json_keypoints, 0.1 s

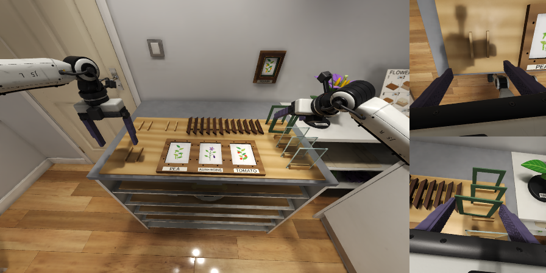R 666 -346 156, 70 1 -72, -2 -100 -4, 99. L 511 354 124, -10 -1 -99, 11 -99 0, 115. Base. Head 3 43. Camera 152 3 502, 73 3 -68, 4 -100 0
{"right": {"points": [582.9, -346.9, 242.2, 667.8, -286.3, 158.2, 665.0, -405.0, 153.8]}, "left": {"points": [523.5, 356.1, 243.7, 518.6, 287.3, 124.6, 504.3, 421.5, 124.1]}, "base": [0.0, 0.0, 0.000], "head": [0.044, 0.751]}

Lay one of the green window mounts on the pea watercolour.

{"right": {"points": [581.9, -296.3, 253.3, 670.3, -241.1, 172.4, 660.1, -350.1, 161.6]}, "left": {"points": [523.7, 356.4, 243.5, 518.8, 287.5, 124.4, 504.4, 421.7, 123.9]}}
